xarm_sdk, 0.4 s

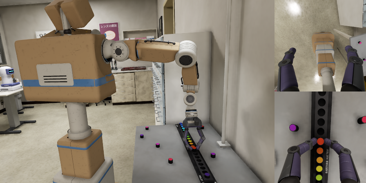R 52 -611 35, -33 -9 -94, -26 97 0, 16, tips 0 -16 145, 0 16 146. L 407 48 330, 0 0 -100, 0 -100 0, 126, tips 0 75 146, 0 -74 147. Base. Camera -816 -608 523, 93 29 -22, 29 -96 -6
right.set_servo_cartesian([51.7, -610.5, 35.3, -179.9, -20.2, -165.1])
right.set_gripper_position(105)
right.move_thumb(0.0, -15.8, 145.5)
right.move_index(0.0, 16.5, 146.3)
left.set_servo_cartesian([406.9, 48.0, 330.2, -179.9, 0.1, 0.0])
left.set_gripper_position(850)
left.move_thumb(0.0, 74.6, 146.0)
left.move_index(0.0, -74.1, 146.5)
base.move(0.0, 0.0, 0.0)

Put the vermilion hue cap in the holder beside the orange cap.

right.set_servo_cartesian([51.4, -610.7, 29.7, -179.8, -23.3, -165.0])
right.set_gripper_position(8)
right.move_thumb(0.0, -5.2, 141.6)
right.move_index(0.0, 0.6, 140.4)
left.set_servo_cartesian([406.9, 47.8, 330.2, -179.8, 0.2, 0.0])
